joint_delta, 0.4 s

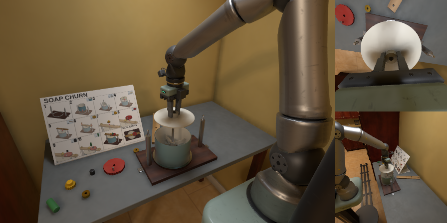R joints 13 14 31 115 -9 53 8, 451 110 1044, 0 0 -100, 26 -97 0, 29. Torso joints 539. Camera -114 441 1401, 78 -41 -47, -46 -89 1

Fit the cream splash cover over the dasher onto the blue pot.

R498504500503499494503471
